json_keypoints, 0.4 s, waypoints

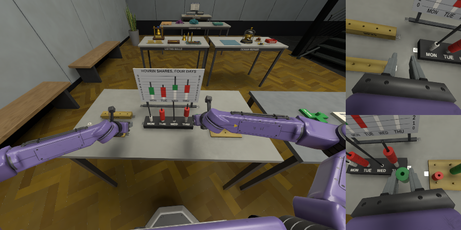R 541 -171 145, 71 6 -70, 9 -100 1, 31. L 573 223 93, 73 -11 -67, -14 -99 0, 34. Base. Head -4 46. Camera 130 -6 609, 69 -5 -72, -8 -100 0
{"right": {"points": [455.9, -177.5, 229.8, 538.5, -145.3, 145.1, 543.0, -195.8, 145.4]}, "left": {"points": [484.8, 236.1, 173.6, 568.6, 196.4, 92.7, 576.5, 250.3, 92.8]}, "base": [0.0, 0.0, 0.000], "head": [-0.077, 0.805]}

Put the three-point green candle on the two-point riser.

{"right": {"points": [495.0, -28.4, 267.2, 575.3, 6.8, 182.9, 582.8, -32.3, 183.0]}, "left": {"points": [475.4, 395.5, 184.2, 563.5, 364.5, 104.0, 565.8, 418.8, 104.0]}}
